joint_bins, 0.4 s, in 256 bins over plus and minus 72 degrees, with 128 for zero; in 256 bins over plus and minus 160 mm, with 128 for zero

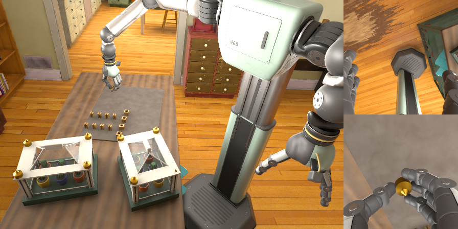R joints 77 85 -117 75 -51 9 -37, 337 -669 75, 0 1 -100, -51 86 1, 20, tips 0 -15 143, 23 10 144, 0 22 147, -23 11 144. L joints 144 60 -141 116 -79 21 -110, 448 381 377, -1 0 -100, 40 -92 -1, 126, tips 0 76 145, 23 -74 147, 0 -74 147, -23 -74 147. Torso joints 928. Base. Camera 931 440 847, -56 -56 -61, -74 67 6

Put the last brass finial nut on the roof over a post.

135 133 137 156 114 112 118 10 128 128 128 128 127 128 128 127 128 128 127 128 128 128 128 128 128 128 128 255 128 128 128 128 128 128 128 128 128 128 128 128 128 128 128 128
